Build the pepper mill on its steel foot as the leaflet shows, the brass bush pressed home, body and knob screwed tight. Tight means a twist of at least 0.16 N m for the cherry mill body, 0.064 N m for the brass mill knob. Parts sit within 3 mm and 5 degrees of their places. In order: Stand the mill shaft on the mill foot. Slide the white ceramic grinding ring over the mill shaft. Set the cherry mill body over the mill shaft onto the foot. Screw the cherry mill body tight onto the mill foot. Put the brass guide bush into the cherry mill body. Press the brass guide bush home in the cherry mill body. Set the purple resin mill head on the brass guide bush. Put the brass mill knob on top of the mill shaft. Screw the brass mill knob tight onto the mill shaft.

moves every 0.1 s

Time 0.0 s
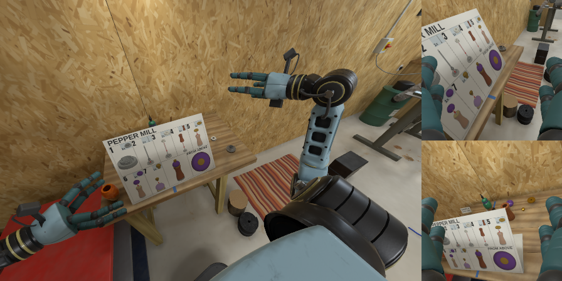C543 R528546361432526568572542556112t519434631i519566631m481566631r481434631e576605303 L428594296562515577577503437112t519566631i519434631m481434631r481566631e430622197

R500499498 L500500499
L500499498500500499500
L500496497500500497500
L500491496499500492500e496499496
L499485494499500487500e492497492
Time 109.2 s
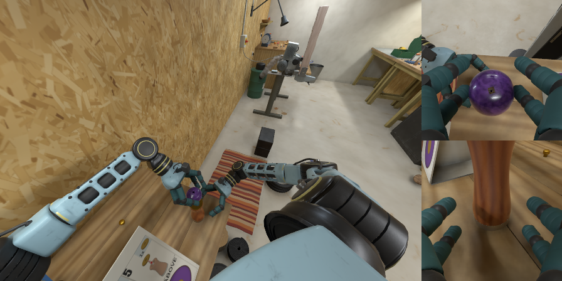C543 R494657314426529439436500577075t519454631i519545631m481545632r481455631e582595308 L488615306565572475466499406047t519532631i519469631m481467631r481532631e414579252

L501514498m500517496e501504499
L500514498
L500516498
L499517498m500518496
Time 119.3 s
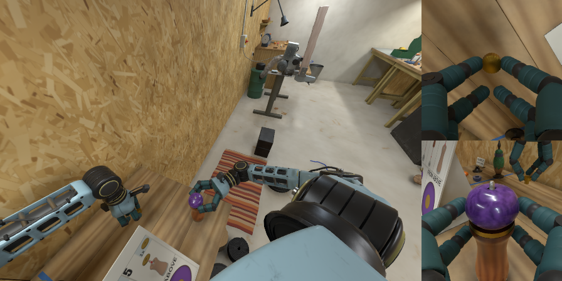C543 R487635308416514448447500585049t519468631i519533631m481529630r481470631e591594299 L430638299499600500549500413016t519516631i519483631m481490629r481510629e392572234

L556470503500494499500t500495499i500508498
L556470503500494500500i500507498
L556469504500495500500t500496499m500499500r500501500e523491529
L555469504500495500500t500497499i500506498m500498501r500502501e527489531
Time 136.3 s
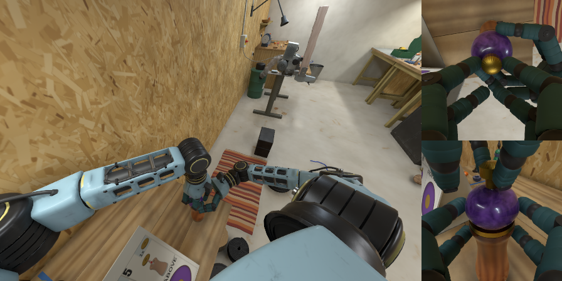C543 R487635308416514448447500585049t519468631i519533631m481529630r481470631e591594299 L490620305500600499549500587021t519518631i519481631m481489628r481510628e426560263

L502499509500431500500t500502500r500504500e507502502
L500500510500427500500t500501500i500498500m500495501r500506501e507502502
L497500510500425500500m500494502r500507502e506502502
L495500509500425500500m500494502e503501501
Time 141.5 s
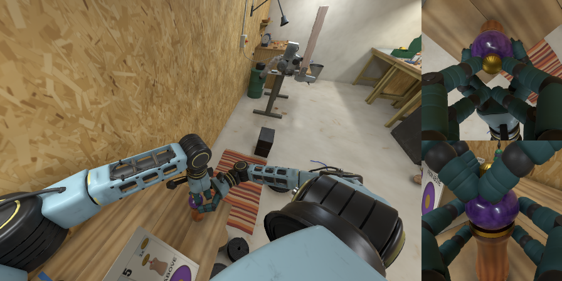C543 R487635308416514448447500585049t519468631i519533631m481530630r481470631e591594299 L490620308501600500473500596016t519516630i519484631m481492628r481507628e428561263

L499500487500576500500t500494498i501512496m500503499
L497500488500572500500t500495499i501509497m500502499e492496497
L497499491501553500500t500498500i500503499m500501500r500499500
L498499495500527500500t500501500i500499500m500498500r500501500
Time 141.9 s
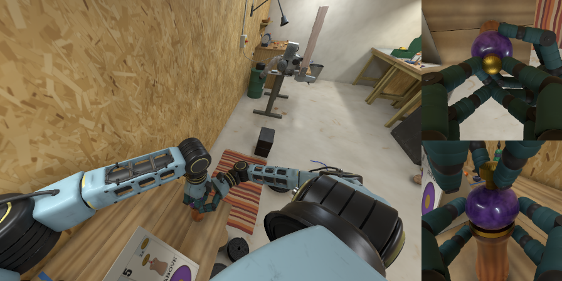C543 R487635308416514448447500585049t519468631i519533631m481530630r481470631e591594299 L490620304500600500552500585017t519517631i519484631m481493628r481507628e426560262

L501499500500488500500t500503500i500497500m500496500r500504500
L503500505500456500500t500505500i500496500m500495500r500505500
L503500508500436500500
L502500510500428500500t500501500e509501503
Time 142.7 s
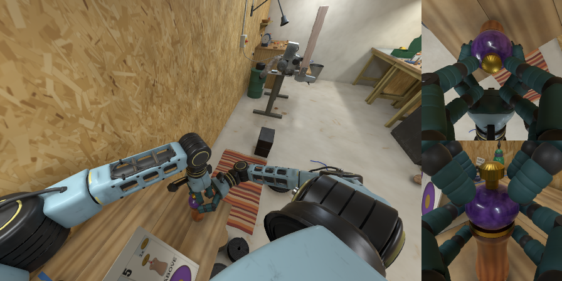C543 R487635307416514448447500585049t519468631i519533631m481529630r481470631e591594299 L490620310501600500438501579025t519521631i519479631m481482630r481518630e428561263

L490500505500425500500m500497501e497501499
L488500503500425500500e493501497
L487500500500425500500e492503497
L487499497500425500500e490504496
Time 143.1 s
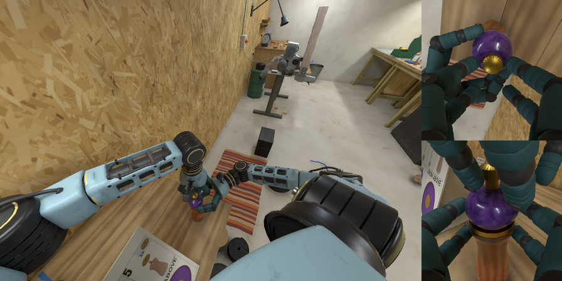C543 R487635307416514448447500585049t519468631i519533631m481529630r481470631e591594298 L486620311501600500400501501027t519522631i519479631m481479631r481521631e426562262

L489499494500425500500e490503496
L490499492500425500500e490503496
L491500491500425500500e489503495
L493500489500425500500e491503496
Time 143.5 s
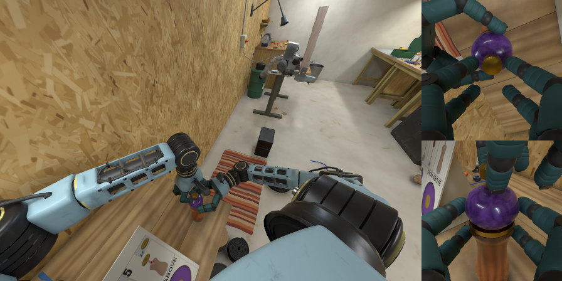C543 R487635307416514448447500585049t519468631i519533631m481529630r481470631e591594299 L482620310500600500436501423027t519522631i519479631m481479631r481521631e423563261

L496500488500425499500
L498499487500425499500
L501499487499425499500
L503499487499425500500
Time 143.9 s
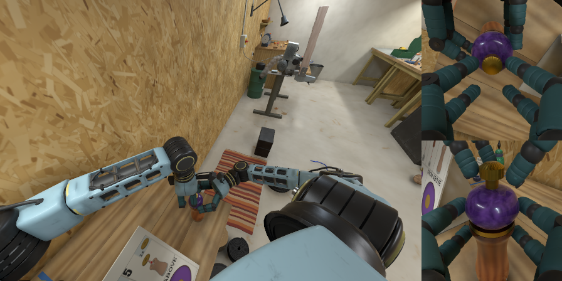C543 R487635307416514448447500585049t519468631i519533631m481529630r481470631e591594299 L481620306501600501519501402027t519522631i519479631m481479631r481521631e420565259

L506500488499425500500e502506500
L508500489500425500500e504506501
L509500492500425500500e505506501
L510499494500428500500t500496500i500505500m500505500r500495500e507506502
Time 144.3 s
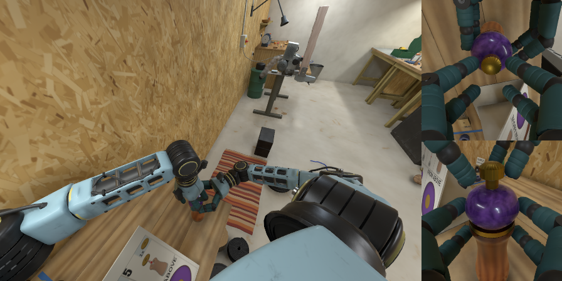C543 R487635308416514448447500585049t519468631i519533631m481529630r481470631e591594299 L484620303500600500588500453027t519522631i519479631m481479631r481521631e420567259

L508499496500447500500
L505500497500469500500t500496500m500505500r500495500
L502500498500487500500t499500500i500501500m500501500r500499500
Lt500495499i500509497m500508497r500491497
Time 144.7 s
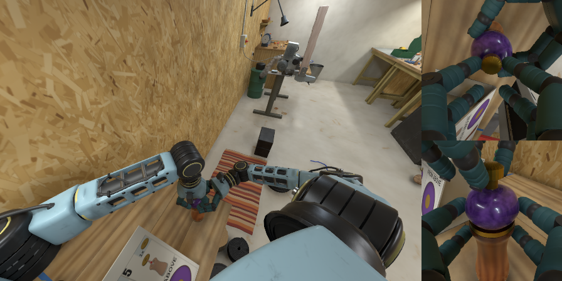C543 R487635307416514448447500585049t519468631i519533631m481530630r481470631e591594299 L486620302500600500600500500020t519518631i519482631m481484631r481516631e422568260

L500499498500499500500t500489496i500519492m500518492r500482492
Lt500484493i500526487m500524487r500476487
Lt500486494i500523489m500517491r500483491
Li500522490m500512495r500489495
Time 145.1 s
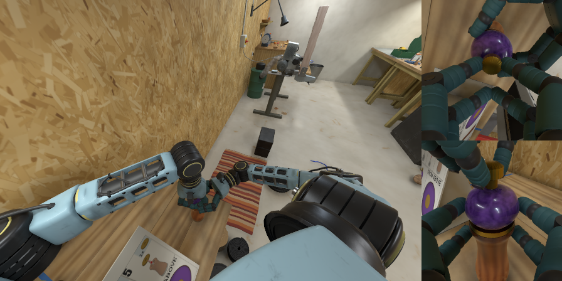C543 R487635307416514448447500585049t519468631i519533631m481529630r481470631e591594299 L486620302500600500600500501015t518516630i519485630m481494626r481505626e422569260

L498499499500513500500t500488496i500520492m500509497r500491497
L494500500500537500500t500489496i500519492m500508497r500492497
L491500502501558500500t500490497i500518493m500507497r500493497
L489500503501570500500t500491497i500516494m500506497r500494497
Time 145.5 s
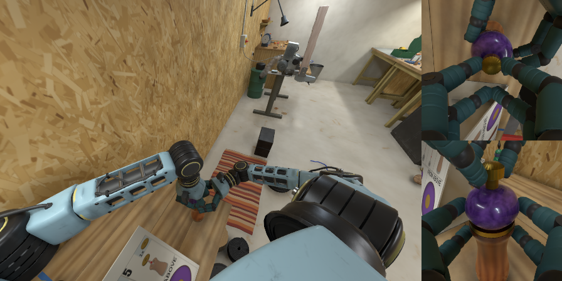C543 R487635308416514448447500585049t519468631i519533631m481530630r481470631e591594299 L484620303500600500594500467015t519516630i519484631m481494627r481506628e421568259

L490500505500574500500t500493498i500514495m500504499r500496499e495491499
L492500507500575500500t500493498i500513496m500502499r500498499e498489501
L494500509500575500500t500494498i500511496m500501499r500499499
Rm500493499r500510498 L497500510500575500500t500495499i500510497m500501500r500499500
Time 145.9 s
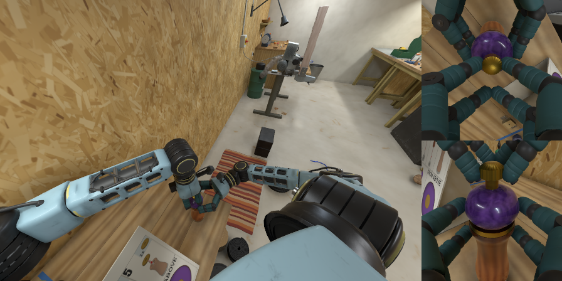C543 R487635308416513448447500585049t519468631i519533631m481530630r481470631e591594299 L482620305500600500535500406016t519516630i519484631m481493628r481507628e420565259

L500500510500575500500i500509497m500499500r500501500
L502500510501575500500t500496499
L504500510501575500500i500508498m500499501e510495505
L506500508501576500500t500496499i500507498m500498501r500502501e510493505
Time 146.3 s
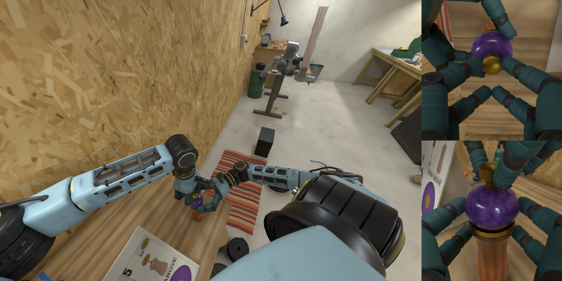C543 R487635308416514448447500585049t519468631i519533631m481530631r481470631e591594299 L482620309501600500449500414016t519517631i519484631m481492628r481508628e422564261

L509500506501576500500i500506498
L510500505501575500500
L511500502501575500500t500497499
L512500499501575500500i500505498m500499500r500501500
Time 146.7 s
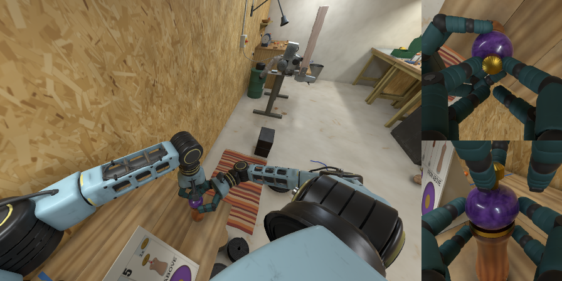C543 R487635308416514448447500585049t519468631i519533631m481530631r481470631e591594299 L486620311501600500400501497017t519517631i519484631m481491629r481509629e426562263

L512500497501575500500m500498500e510496504
L511500494501575500500m500499500e507494503
L509500492501575500500t500495499i500507498m500502500r500499500
L508500490501575500500t500494498i501510497m500505499r500496499
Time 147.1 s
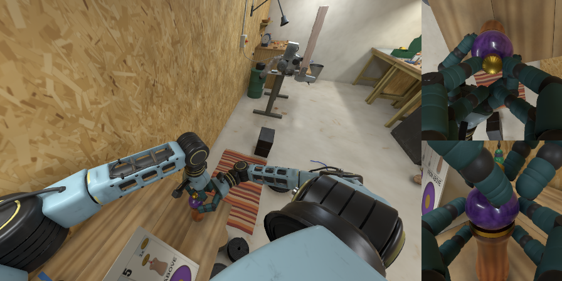C543 R487635308416514448447500585049t519468631i519533631m481530631r481470631e591594299 L489620310501600500426501568017t519517631i519484631m481490629r481510629e428561263

L505500488500575500500t500493498i501512496m500506498r500495498
L503500487500575500500t500494498i501511497m500503499
L501500487500575500500t500495499i501508498m500499500r500500499e495497498
L498500487501575500500t500496499i501507498m500497501r500502501e493495498
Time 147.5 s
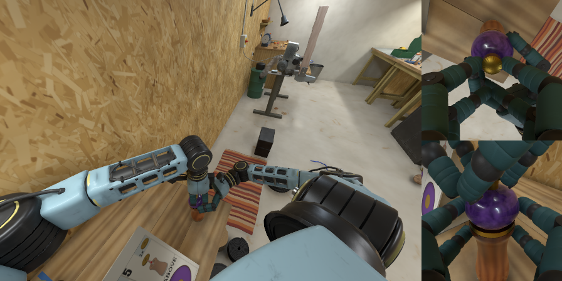C543 R487635308416514448447500585049t519468631i519533631m481530631r481470631e591594299 L490620306500600499506501600016t519516631i519484631m481493628r481507628e427561263

L497500489501563500500t500498500i500503499m500499501r500501501
L497499492500542500500t500500499i500501500m500501500r500499500
L499499498500508500500t500502500i500498500m500499500r500501500
L502499503500472500500t500504500i500496500m500497500r500504500
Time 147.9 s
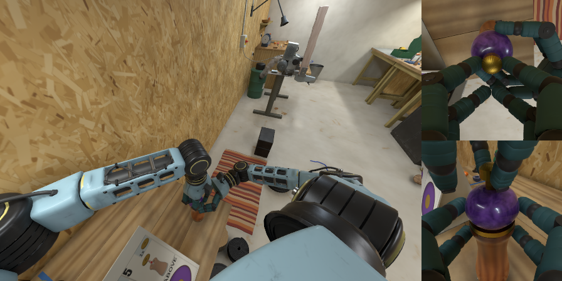C543 R487635308416514448447500585049t519468631i519533631m481530631r481470631e591594299 L490620304500600500557500582019t519518631i519483631m481492629r481508629e425560262

L503500507500444500500t500505500i500496500m500496500r500505500
L503500509500431500500t500503500e508503502
L500500510500426500500t500501500m500493501r500507501e507501502
L497499510500425500500m500492501r500508501e506501502
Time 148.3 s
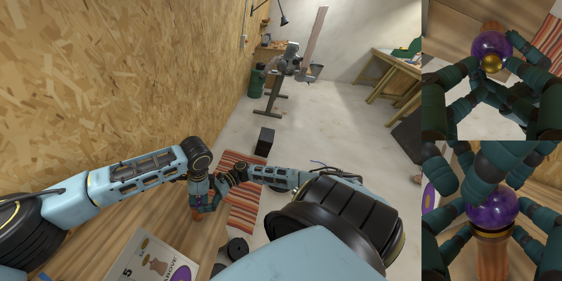C543 R487635307416514448447500585049t519468631i519533631m481530631r481470631e591594299 L490621307500600500489500599026t519522631i519479632m481488629r481513629e428561263

L494499509500425500500m500492501r500507502e503502501
L492499508500425500500m500494501r500505501e499502499
L491500506500425500500r500503501e498503499
L489500504500425500500m500498501r500502501e495502498
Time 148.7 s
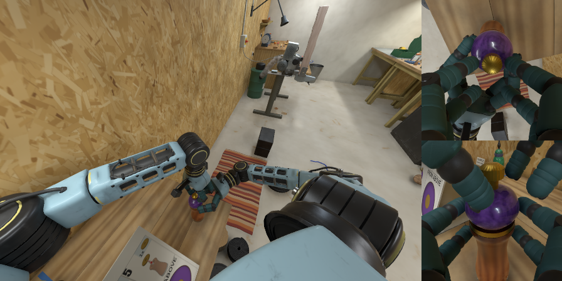C543 R487635307416514448447500585049t519468631i519533631m481530631r481470631e591594299 L488620311500600500416501554026t519521631i519479632m481480630r481520630e428561263

L488500501500425500500r500502501e494503498
L488499499500425500500e492503497
L488499496500425500500e490503496
L489499494500425500500e490503496
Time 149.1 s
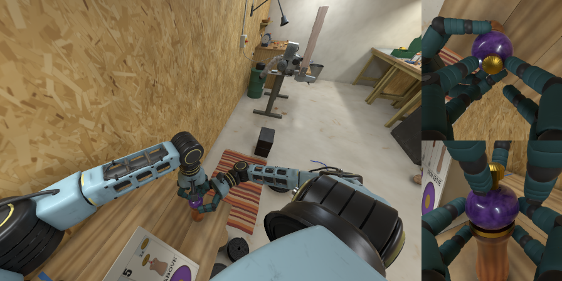C543 R487635307416514448447500585049t519468631i519533631m481530631r481470631e591594299 L484620311501600500405500469026t519521631i519479632m481479631r481521631e425562262

L490500491500425500500e490503496
L492500490500425500500e491504496
L494500488500425500500e490504495
L497499487500425499500e492505496
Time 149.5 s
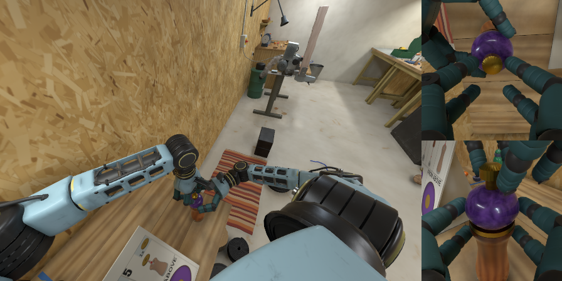C543 R487635307416514448447500585049t519468631i519533631m481530631r481470631e591594299 L482620308500600500465500406026t519521631i519479632m481479631r481521631e421563260

L500499487500425499500e495507497
L502499487500425500500e496506497
L505500488499425500500e500506499
L507500489499425500500
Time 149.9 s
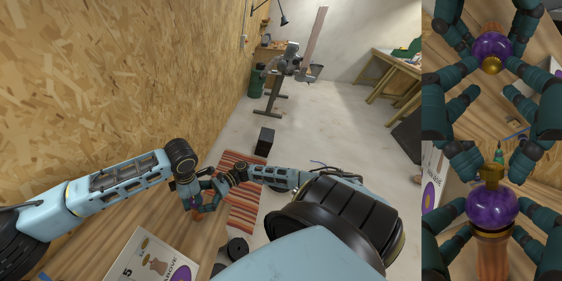C543 R487635308416514448447500585049t519468631i519533631m481530631r481470631e591594299 L482620305500600501550500414026t519521631i519479632m481479631r481521631e420565259

L509500490499425500500
L510499492500425500500
L509499495500437500500t500495500i500506499m500505500r500495500
L506500496500458500500
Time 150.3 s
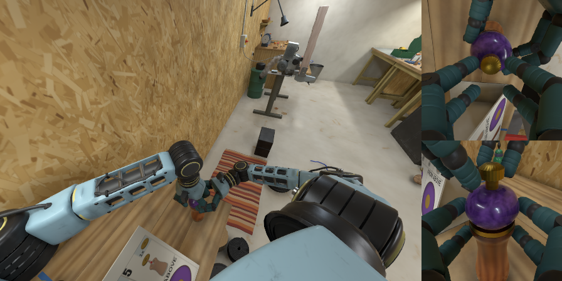C543 R487635308416514448447500585049t519468631i519533631m481530631r481470631e591594299 L485620302500600500598500482025t519520631i519479631m481479631r481521631e421568260

L503500498500478500500i500505500m500505500r500495500
Lt500498499i500505498m500504498r500495498
Lt500492496i500515494m500513494r500487494
Lt500486494i500523489m500521490r500479490
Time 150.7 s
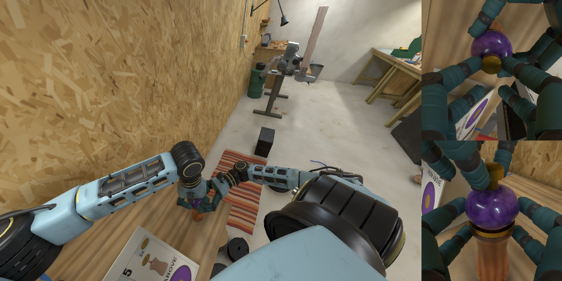C543 R487635308416514448447500585049t519468631i519533631m481530631r481470631e591594299 L486620302500600500600500501017t519517630i519483631m481486630r481514630e422569260

hold
Li500523489
L499499499501504500500i500522490m500509495r500491495e498495500
L496499499501525500500t500488495i500521490m500508496r500491496
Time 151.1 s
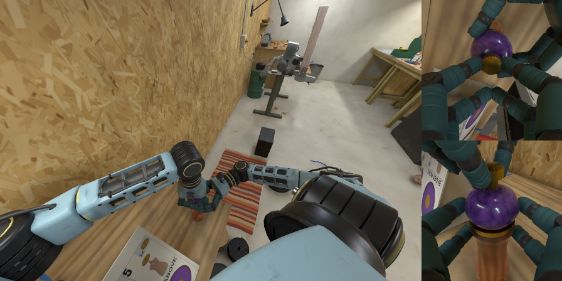C543 R487635307416514448447500585049t519468631i519533631m481530631r481470631e591594299 L486620302500600500600500500015t519516630i519484630m481494626r481506626e422569260

L492499500500549500500t500489495i500520491r500492496
L490500502500566500500
L490500504500572500500
L491499507501574500500e497492500
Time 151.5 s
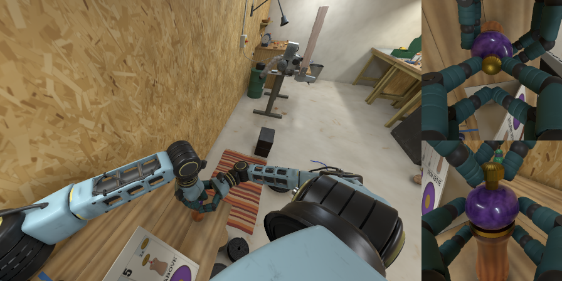C543 R487635308416513448447500585049t519468631i519533631m481530631r481470631e591594299 L483621303500600500579500439015t519516629i519484630m481494626r481506626e420567259

L493499509501575500500t500488495i500522490m500510495r500490495e499490501
L495499510500576500500e502492502
L498499510500576500500t500487495i500523489m500511495r500489495e506493504
L501499510500575500500e507493504
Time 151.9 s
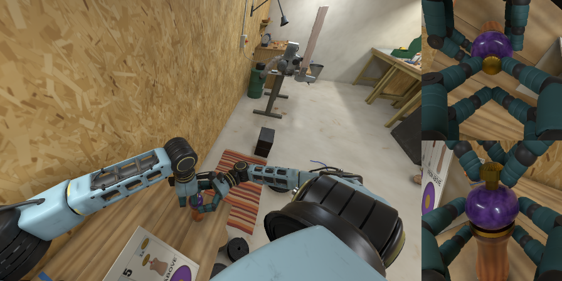C543 R487635308416513448447500585049t519468631i519533631m481530631r481470631e591594299 L481621307500600500502500400015t519516629i519484630m481494626r481506626e420564260

L503499510501575500500
L506499509501575500500
L508499507501575500500t500488496i500521490m500509495r500490495
L510499505500575500500
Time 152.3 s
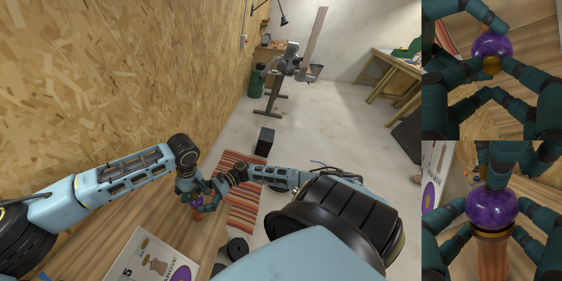C543 R487635307416514448447500585049t519468631i519533631m481530631r481470631e591594299 L483621310500600500424501435015t519516630i519485630m481494627r481506627e423563261

L511499503500575500500t500489496i500520491m500508496r500492496e513497505
L511499500500575500500e512495505
L511499498501575500500t499490496i500518492m500507496r500493496e508495503
L511499495501575500500m500506497r500494497e506496502
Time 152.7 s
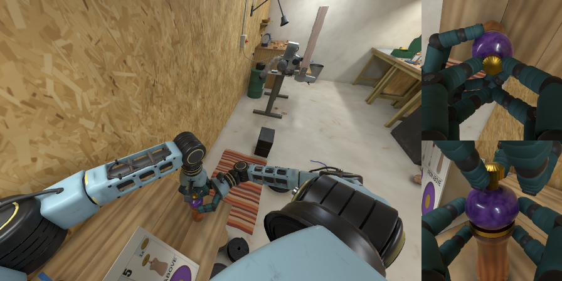C543 R487635307416513448447500585049t519468631i519533631m481530631r481470631e591594298 L487621311500600500402500519015t519516630i519485630m481494627r481506627e427562263

L510499493501575500500i500517492e504498501
L509499491500575500500e504499501
L507499489500575500500e502497501
L505500487500575500500
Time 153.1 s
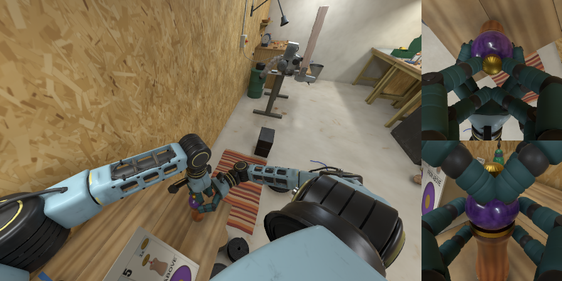C543 R487635307416513448447500585049t519468631i519533631m481530631r481470631e591594298 L490621309500600500453500588015t518516630i519485630m481494627r481506627e428561263

L502499487500575500500
L499499487500575500500
L497499488500572500500t500492497i500514494m500505497r500495497
L497499490500553500500t500497499i500505498m500502499r500498499e494497498
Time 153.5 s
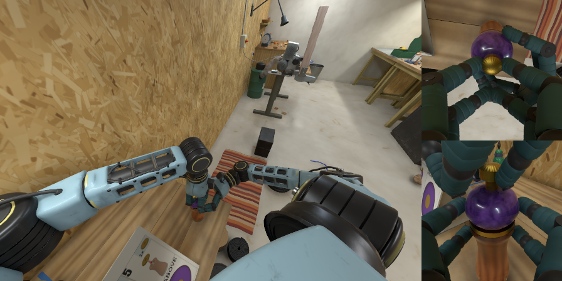C543 R487634308416514448447500585049t519468631i519533631m481530631r481470631e591594299 L490620305500600500538500593016t518516630i519484630m481494627r481506627e426560263

L498499494500528500500t500501500i500499500m500499500r500501500
L501499500500492500500t500503500i500497500m500497500r500503500
L503499504500463500500t500503500i500497500m500497500r500503500
L503499507500444500500
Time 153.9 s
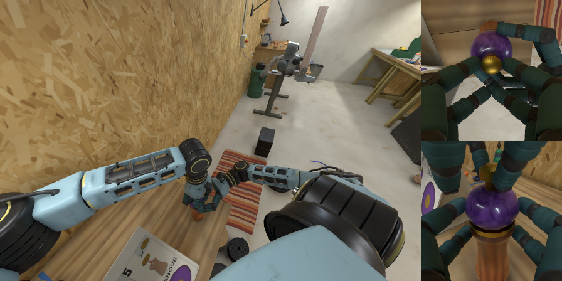C543 R487635308416514448447500585049t519468631i519533631m481530631r481470631e591594299 L490620305500600500544500590021t518519630i519481630m481492627r481508627e426560263

L502499508500437500500t500499500e507501502
L499500509500435500500t500500501i500499500m500493502r500507502e506499502
L497500509500435500500t500501501i500499500m500491503r500509503
L496499508500435500500m500490503r500510503
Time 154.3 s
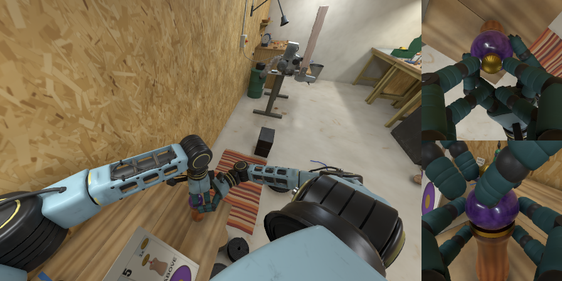C543 R487635307416514448447500585049t519468631i519533631m481530631r481470631e591594299 L490620308500600499471501596023t518519631i519480630m481487628r481514628e428560263

L494499507500435500500t500502500i500499500
L492499506500435500500m500495502r500505502
L491500504500435500500e497500499
L490500502500435500500i500499501
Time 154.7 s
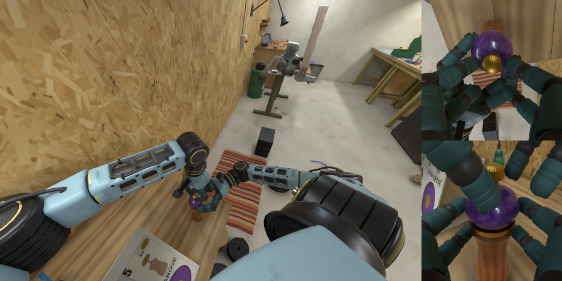C543 R487635307416514448447500585049t519468631i519533631m481530631r481470631e591594299 L488620311501600499412501548026t518521631i519479631m481480631r481521631e428561263

L490500501500435500500
L489499499500435500500
L490499497500438500500t500496501i500505500m500505500r500495500
L492499497500454500500
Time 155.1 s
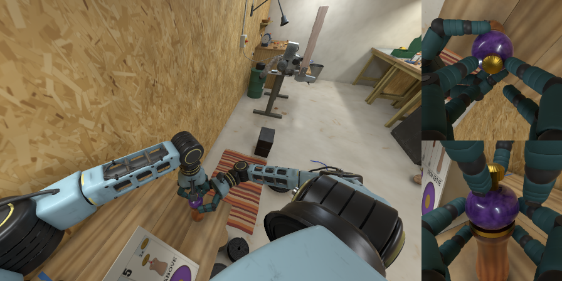C543 R487635307416514448447500585049t519468631i519533631m481530631r481470631e591594299 L485620311501600500404501474026t518521631i519479631m481479631r481521631e425562262

L495500497500473500500t500496500i500506500m500505500r500494500
L498500498500488500500t500499500i500502500m500501500r500498500
Lt500492497i500511496m500511496r500489496
Lt500484493i500523489m500523489r500478489
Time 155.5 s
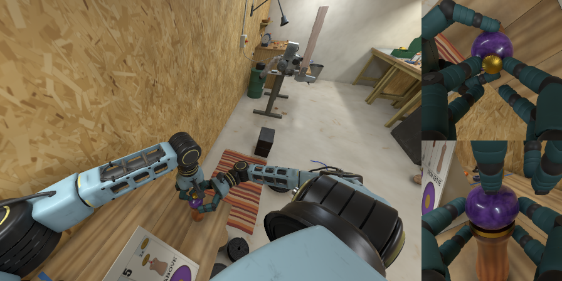C543 R487635307416514448447500585049t519468631i519533631m481530631r481470631e591594299 L484620311501600500413501451018t518517631i519483631m481484631r481515631e424563262

Lt500478489i500531482m500530483r500470483
Lt500481491i500529484m500521488r500479488
Li500528485m500517490r500483490
L502499499500512500500t501482492i500528486m500516491r500484491
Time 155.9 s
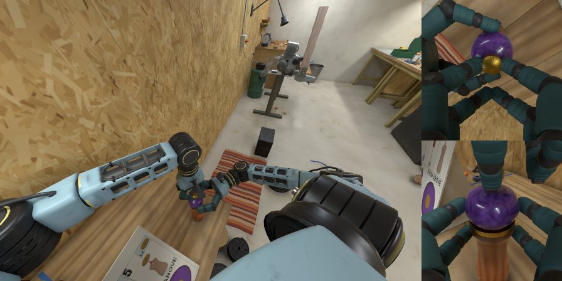C543 R487635307416514448447500585049t519468631i519533631m481530631r481470631e591594299 L484621311501600500413501451014t518515630i519485630m481495627r481505627e424563262

L505499500500534500500i500527486e507497503
L509499500500554500500e510496504
L510499499501565500500e509494504
L511499497501569500500t499483493m500515492
